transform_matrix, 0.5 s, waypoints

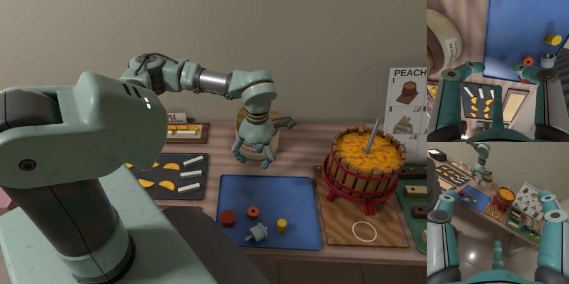R 341 -318 1214, 47 82 -33, 84 -52 -11, 142, tips 0 -82 147, 71 41 147, -71 41 147. L 476 241 926, 0 0 -100, -4 -100 0, 53, tips 0 35 146, 30 -17 146, -30 -17 146. Base. Camera 38 -217 1606, 39 60 -70, 79 -60 -7
right matrix: 0.259 0.845 0.468 0.341 0.227 -0.524 0.821 -0.318 0.939 -0.107 -0.328 1.214; gripper: 0.142; thumb: 0.000 -0.082 0.147; index: 0.071 0.041 0.147; middle: -0.071 0.041 0.147
left matrix: 0.999 -0.036 0.001 0.476 -0.036 -0.999 0.004 0.241 0.001 -0.004 -1.000 0.926; gripper: 0.053; thumb: 0.000 0.035 0.146; index: 0.030 -0.017 0.146; middle: -0.030 -0.017 0.146
base: 0.000 0.000 0.000

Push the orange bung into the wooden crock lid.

right matrix: 0.261 0.845 0.468 0.341 0.227 -0.524 0.821 -0.318 0.938 -0.108 -0.329 1.214
left matrix: 0.967 0.256 0.000 0.404 0.256 -0.967 0.003 0.168 0.000 -0.003 -1.000 0.856; index: 0.031 -0.017 0.147
